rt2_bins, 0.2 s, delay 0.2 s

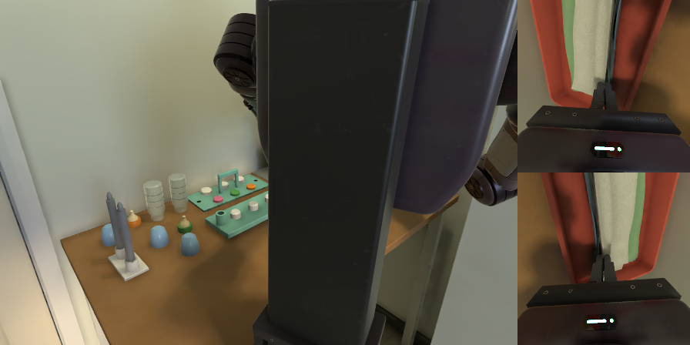R 655 -29 44, 42 -13 -90, 85 -27 44, 2. L 702 119 44, 43 -14 -89, -85 27 -45, 2. Base. Camera -460 -103 556, 79 46 -41, 50 -87 -1

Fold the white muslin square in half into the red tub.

0 128 128 128 128 128 128 255 128 129 128 128 128 128 255 128 128 128
